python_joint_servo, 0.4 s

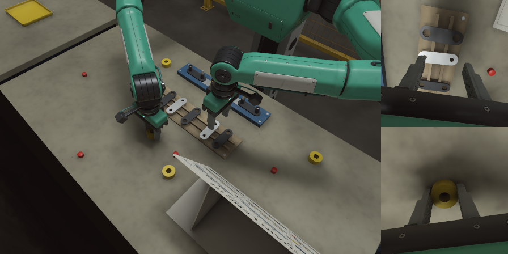R joints 90 8 -107 67 -84 74 -121, 678 7 15, 1 -1 -100, 0 -100 1, 38. L joints 98 42 -102 109 -86 82 -23, 548 173 112, -1 -1 -100, 100 0 -1, 58. Torso joints 623. Base. Camera 987 446 742, -45 -40 -80, -68 73 2
right.servo_j([1.568, 0.136, -1.870, 1.176, -1.472, 1.297, -2.115])
right.gripper.move(0.038)
left.servo_j([1.713, 0.727, -1.775, 1.900, -1.499, 1.429, -0.409])
left.gripper.move(0.058)
torso.move(0.623)
base.move(0.000, 0.000, 0.000)

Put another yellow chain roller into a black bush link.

right.servo_j([1.614, 0.148, -1.846, 1.203, -1.448, 1.340, -2.107])
right.gripper.move(0.028)
left.servo_j([1.713, 0.727, -1.775, 1.901, -1.499, 1.428, -0.409])
